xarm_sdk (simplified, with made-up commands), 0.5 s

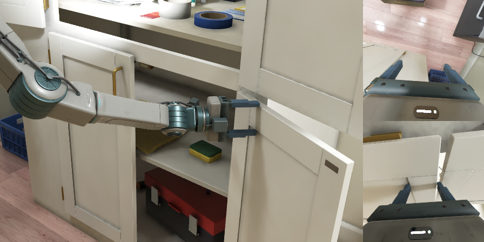R 518 -881 873, 58 -81 -1, 1 0 100, 72. L 599 239 737, 0 0 -100, 0 100 0, 110. Camera -563 -1242 1406, 80 42 -44, 48 -88 3
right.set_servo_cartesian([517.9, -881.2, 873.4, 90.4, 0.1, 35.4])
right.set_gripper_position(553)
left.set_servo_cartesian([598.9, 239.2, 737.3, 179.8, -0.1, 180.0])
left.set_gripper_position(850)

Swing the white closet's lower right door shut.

right.set_servo_cartesian([499.2, -837.3, 874.3, 89.9, 0.5, 11.5])
right.set_gripper_position(474)
left.set_servo_cartesian([598.9, 239.9, 737.0, 179.9, -0.1, 180.0])
